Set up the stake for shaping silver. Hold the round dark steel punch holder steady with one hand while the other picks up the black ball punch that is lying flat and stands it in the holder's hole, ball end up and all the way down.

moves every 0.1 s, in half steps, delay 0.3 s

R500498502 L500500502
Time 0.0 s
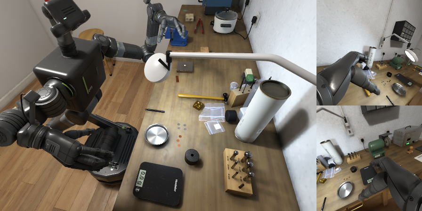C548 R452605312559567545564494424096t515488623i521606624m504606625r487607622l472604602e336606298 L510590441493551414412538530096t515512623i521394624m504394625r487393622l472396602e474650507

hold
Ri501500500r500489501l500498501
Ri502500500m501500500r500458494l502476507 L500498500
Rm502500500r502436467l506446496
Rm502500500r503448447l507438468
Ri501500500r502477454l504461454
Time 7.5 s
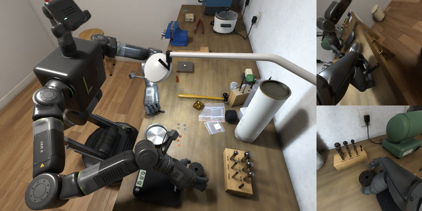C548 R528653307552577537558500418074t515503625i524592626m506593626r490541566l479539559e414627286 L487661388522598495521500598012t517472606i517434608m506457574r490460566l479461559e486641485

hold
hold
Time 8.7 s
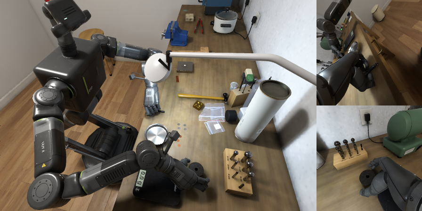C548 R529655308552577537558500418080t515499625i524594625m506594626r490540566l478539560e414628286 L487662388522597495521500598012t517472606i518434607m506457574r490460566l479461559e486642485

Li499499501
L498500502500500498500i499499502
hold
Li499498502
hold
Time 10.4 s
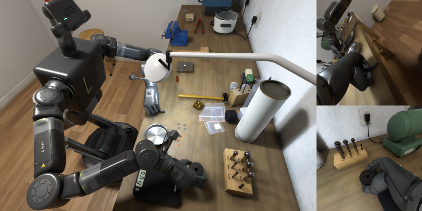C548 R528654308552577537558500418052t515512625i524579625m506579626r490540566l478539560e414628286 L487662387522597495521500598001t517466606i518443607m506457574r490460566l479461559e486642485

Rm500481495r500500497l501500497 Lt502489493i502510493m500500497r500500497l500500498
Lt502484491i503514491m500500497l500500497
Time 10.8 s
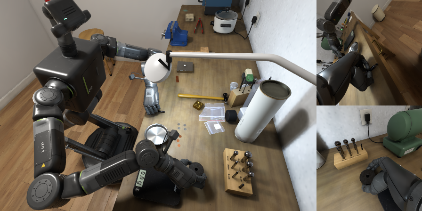C548 R529654308552577537558500418049t516514624i524577625m506578625r490540562l479539557e414628286 L487662387522597495521500598000t518464606i519444607m506456573r490460566l479461559e486642485

Lm500500497r500500497
Rr500501497l500501498 Lt501484491m500500497r500500497l501499498
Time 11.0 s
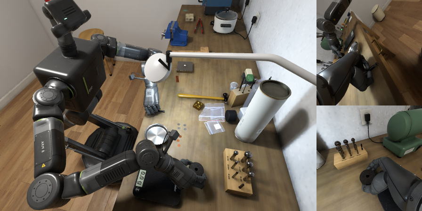C548 R529654308552577537558500418049t515514624i524577625m506578625r490540561l479539555e414628286 L487662387522597495521500598000t518464606i519444607m506456572r490460564l479461558e486642485

Lm500500497r500500497l500500498
hold
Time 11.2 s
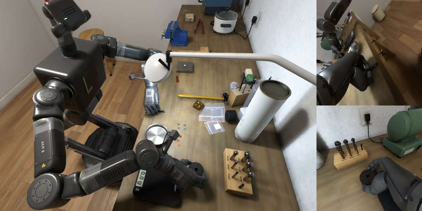C548 R529654308552577537558500418049t515514624i524577625m506578625r490540559l479539554e414628286 L487662387522597495521500598000t518464606i519444607m506456570r490460562l479460555e486642485

R498492500i499483497r499501499l500501499 L498498502m500500497r500499497l500500498
R498484500 L498494502
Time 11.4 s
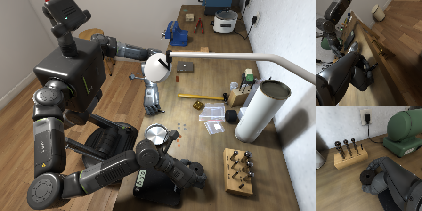C548 R529654308552577537558500418049t515514624i523577625m505578625r490540558l479540553e414628286 L487662387522597495521500598000t518464606i519444607m506456568r490460560l479460554e486642485

R498468502 L498486502
R497450507t503533492r500502499l500501499 L498480502t501489493i502512493m500499498r500499499l500499499
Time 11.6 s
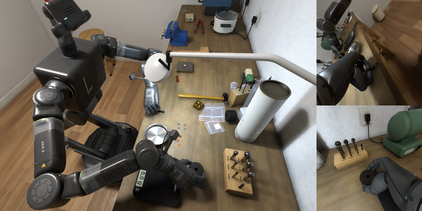C548 R529654308552577537558500418049t515514624i523577625m505578625r490541557l479540552e414628286 L487662387522597495521500598000t518464606i519444607m506456567r490460559l479460553e486642485

R499444523502496498500 L498476502499496504500t501494496i501508496m500499498l500499499
R500452545500492498500 L502474500496488511500i501507496r499499499
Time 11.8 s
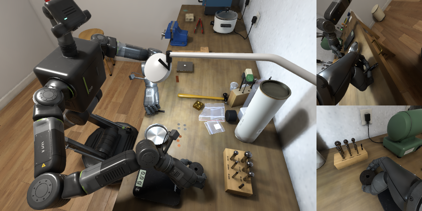C548 R528654308552577537558500418049t515513624i524576625m505577625r490541557l478541552e414628286 L487662387522597495521500598000t518464606i519444607m506456565r490459557l479460552e486642485

R504466565500488498500t504531493i498484497m500483495 L510468492494478518500m500499499r499499499l500499499
R504482575500486500500 L516464482493470522500r499498499
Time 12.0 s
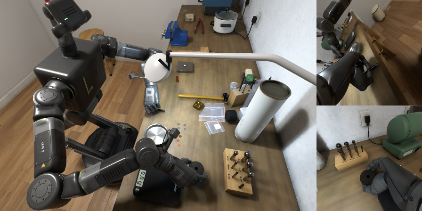C548 R528649308552577537558500418049t514513624i524576625m505578625r490542556l478542551e415626286 L487660387522597495521500598000t517463606i519444608m506456564r490459557l479459552e486641485

R504494575500484500500e527500510 L525462472492464528500t501492496i502508495
R504502575500484500500e527502512 L533462462489460533500t501490495i502510494r500499500
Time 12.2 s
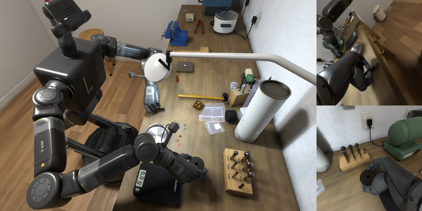C548 R529646312552577538559500420049t514513624i524576625m505578625r490543556l478542551e416626286 L487658387519598495517502598000t518464606i519445608m506455563r490459556l478459551e486640484

R503514559500488500500e521508512 L538464457487456536500t501488494i502511493
R500528539e510516508 L541468454489454535500t501487492i502513491
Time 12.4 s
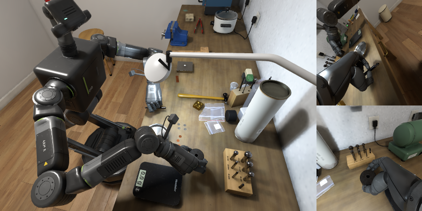C548 R529644319550577541563500422049t514513624i524576625m505578625r490543556l478542551e419626287 L488655385512599494507505600000t518464606i519445608m506455562r490458556l478458551e487640483

R498536519500496500500t505531493i498485497m501484496e501518504 L544470451489454535500t502485491i503514490
R498530509e498514502 L544472447489456535500i503515489
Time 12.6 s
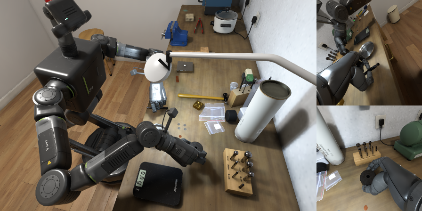C548 R530645329547577544568500427049t514513624i524576625m505578625r490543556l478542551e422626289 L492650380498600491488509599000t518464606i519445608m506455562r490457556l478458551e488639477

R498518502e498508502 L545472445487456536500
R498508500e500506502 L545476445487454536500
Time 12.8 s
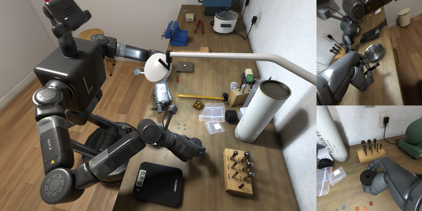C548 R530648331546577545569500428049t514513624i524576625m505578625r490543556l478542551e423627290 L495648376490599487475510596000t518464606i519445608m506455562r490457556l478458551e488639475

R498500502e502502502 L548480446487454534500
R497498503 L549482444489454533500
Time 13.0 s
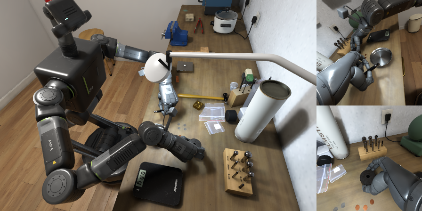C548 R530652332546577545570500429049t514513624i523576625m506578626r490543556l478542551e422629290 L500645371480596481459509591000t518464606i519445608m506455562r490457556l478458551e489638470

L549482442489456535500
L548482438487454536500
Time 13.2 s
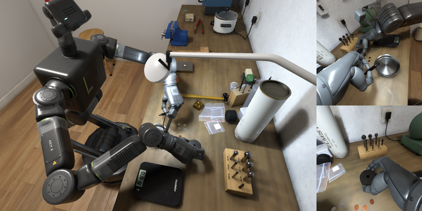C548 R530654332546577545570500429049t515513624i523576625m506578626r490543556l478542551e422630290 L506642363469591471440505580000t518464606i519445608m506455562r490457556l478458551e488637462

L548486438487454536500e494476444
L550488438489454535500e497458449
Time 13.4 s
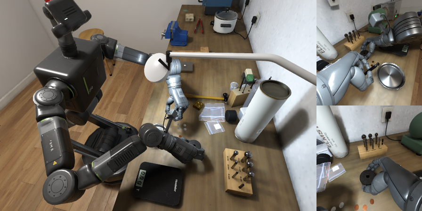C548 R530654332546577545570500429049t515513624i523576625m506578626r490543556l478542551e422630290 L510641358465587465431502572000t518464606i519445608m506455562r490457556l478458551e488637460

Rt504530493i499485497 L550492438489454535500e499444451
L549494436489454533500e494438446
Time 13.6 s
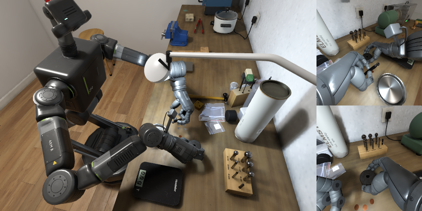C548 R530654332546577545570500429049t515513624i523576625m506577626r490543556l478542551e422630290 L515639351460580456421494561000t518464606i519445608m506455562r490457556l478458551e488635453

L551498435489456533500e486436436
L548500438490460529500e475438426
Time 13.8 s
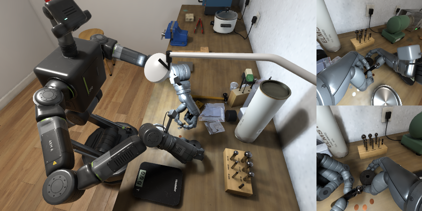C548 R530654332546577545570500429049t515513624i523576625m506577626r490543556l478542551e422630290 L520638344458573446413485548000t518464606i519445608m506455562r490457556l478458551e487631448

L542504448491466525500e466446421
Rt503530494 L532504458492472518500e460456423
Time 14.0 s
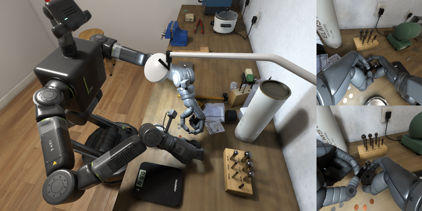C548 R530654332546577545570500429049t515513624i524576625m506577626r490543556l478542551e422630290 L526638335459564435409473531000t518464606i519445608m506455562r490457556l478458551e486622440

L519504475494482511500
Rt503529494m499485496 L507500492499492504500
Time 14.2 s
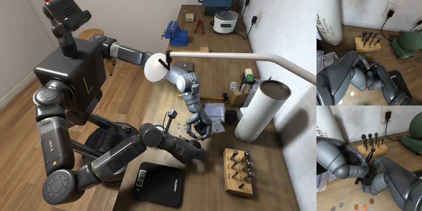C548 R530654332546577545570500429049t516513624i524576625m506577626r490543556l478542551e422630290 L530638330461559429408466522000t518464606i519445608m506455562r490457556l478458551e485619436

hold
hold
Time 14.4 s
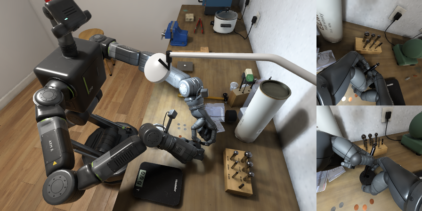C548 R530654332546577545570500429049t516513624i524576625m506577626r490543556l478542551e422630290 L534638325464554424409460514000t518464606i519445608m506455562r490457556l478458551e481614428

hold
hold
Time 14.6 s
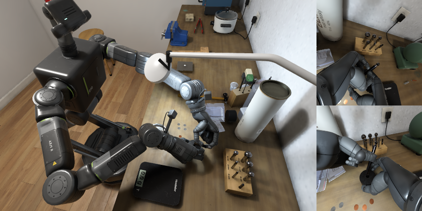C548 R530654332546577545570500429049t516513624i524576625m506577626r490543556l478542551e422630290 L536639323466553422410458511000t518464606i519445608m506455562r490457556l478458551e478612424

hold
L493496504
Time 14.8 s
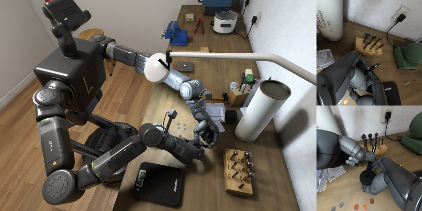C548 R530654332546577545570500429049t516513624i524576625m505577626r490543556l478542551e422630290 L536639323466553422410458511000t518464606i519445608m506455562r490457556l478458551e478612424

L491494506
hold
hold
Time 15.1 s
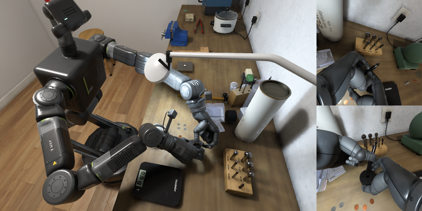C548 R530654332546577545570500429049t516513624i524576625m505577626r490543556l478542551e422630290 L536639323466553422410458511000t518464606i519445608m506455562r490457556l478458551e478612424

hold
hold
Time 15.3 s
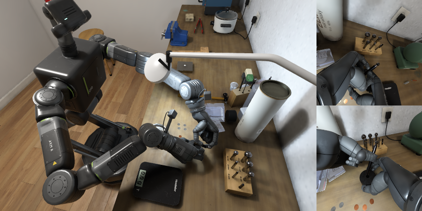C548 R530654332546577545570500429049t516513624i524576625m505577626r490543556l478542551e422630290 L535639323466553422410458511000t518464606i519445608m506455562r490457556l478458551e479613426

Le497492497
Le500484498
L497496505t501485492e500480500
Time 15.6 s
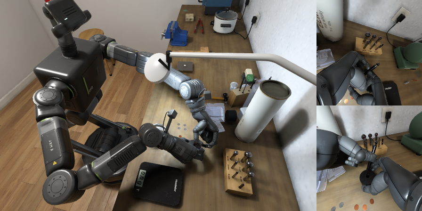C548 R530654332546577545570500429049t516513624i524576625m505577626r490543556l478542551e422630290 L535639323466553422410458511000t518464606i519445608m506455562r490457556l478458551e479613426

Le498480498
Le497480497
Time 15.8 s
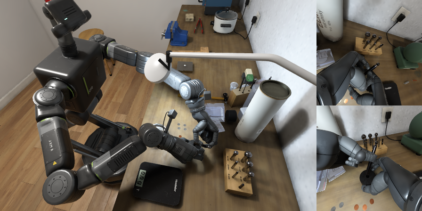C548 R530654332546577545570500429049t516513624i524576625m505577626r490543556l478542551e422630290 L535639323466553422410458511000t518464606i519445608m506455562r490457556l478458551e480611426

Le495480495
Le495482495
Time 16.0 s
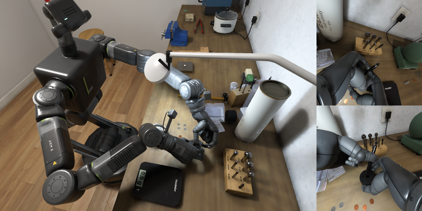C548 R530654332546577545570500429049t516513624i524576625m505577626r490543556l478542551e422630290 L535639323466553422410458511000t518464606i519445608m506455562r490457556l478458551e480609426

Le494482493
hold
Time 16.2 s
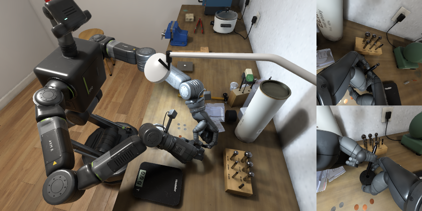C548 R530654332546577545570500429049t516513624i524576625m505577626r490543556l478542551e422630290 L535639323466553422410458511000t517464606i519445608m506455562r490457556l478458551e480607427

Le492486492
Le492484490
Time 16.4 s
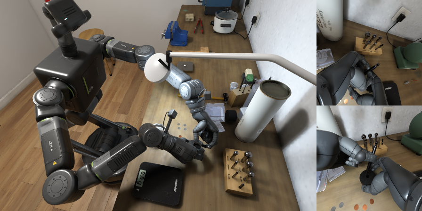C548 R530654332546577545570500429049t516513624i524576625m505577626r490543556l478542551e422630290 L535639323466553422410458511000t517464606i519445608m506455562r490457556l478458551e480605427

Rt502530494m501485496 Le489482488
hold
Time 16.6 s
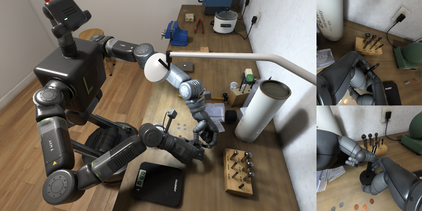C548 R530654332546577545570500429049t516513624i524576625m505577626r490543556l478542551e422630290 L535639323466553422410458511000t517464606i519445608m506455562r490457556l478458551e480604426

Lt501486492i504516488
hold
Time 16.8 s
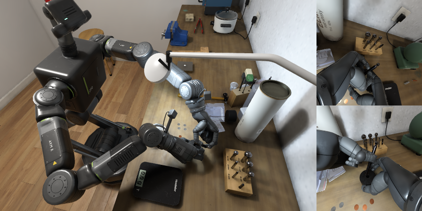C548 R530654332546577545570500429049t516513624i524576625m505577626r490543556l478542551e422630290 L535639323466553422410458511000t517464606i519445608m506455562r490457556l478458551e479601426

hold
L495500505
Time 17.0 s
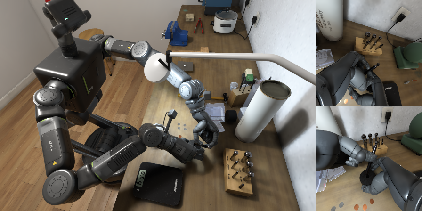C548 R530654332546577545570500429049t515513625i524576625m506577626r490543556l478542551e422630290 L535638323466553422410458511000t517464606i519445608m506455562r490457556l478458551e478601425

L491504504
L491504504
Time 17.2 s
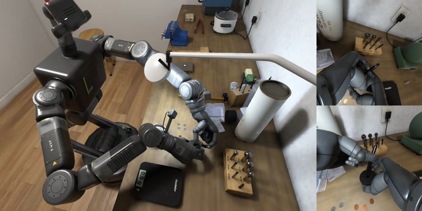C548 R530654332546577545570500429049t515513625i524576625m506577626r490543556l478542551e422630290 L535639323466553422410458511000t517464606i519445608m506455562r490457556l478458551e478601425

L495504503
L497506503
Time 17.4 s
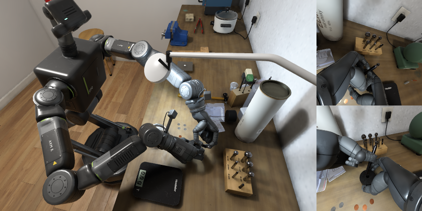C548 R530654332546577545570500429049t515513625i524576625m506577626r490543556l478542551e422630290 L535639323466553422410458511000t517464606i519445608m506455562r490457556l478458551e479601426

L495508503
L497506503498500498500
